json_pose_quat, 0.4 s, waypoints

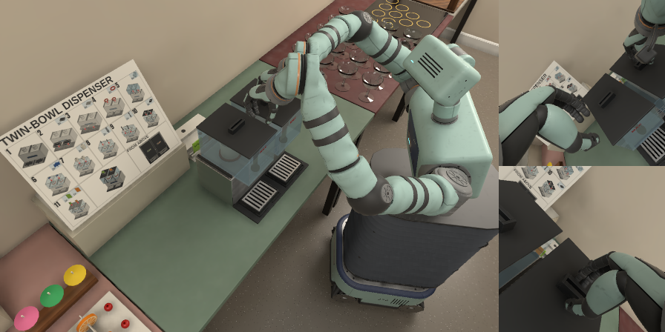R 608 -15 1099, 2 0 -100, 87 -49 2, 24, tips 12 20 105, 20 57 106, 6 57 105. L 603 201 1222, 0 0 -100, -86 50 0, 26, tips 13 -20 105, 20 -58 105, 5 -59 105. Base. Camera 544 815 1807, 9 -62 -78, -99 -15 1
{"right": {"position": [0.608, -0.015, 1.099], "rotation": [0.006, 0.862, 0.507, 0.010], "gripper": 0.024, "thumb": [0.012, 0.020, 0.105], "index": [0.020, 0.057, 0.106], "middle": [0.006, 0.057, 0.105]}, "left": {"position": [0.603, 0.201, 1.222], "rotation": [0.000, -0.499, 0.867, -0.002], "gripper": 0.026, "thumb": [0.013, -0.020, 0.105], "index": [0.020, -0.058, 0.105], "middle": [0.005, -0.059, 0.105]}, "base": [0.000, 0.000, 0.000]}

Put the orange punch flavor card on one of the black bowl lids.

{"right": {"position": [0.608, -0.016, 1.107], "gripper": 0.025, "index": [0.020, 0.058, 0.106], "middle": [0.005, 0.059, 0.105]}, "left": {"thumb": [0.012, -0.020, 0.105]}}
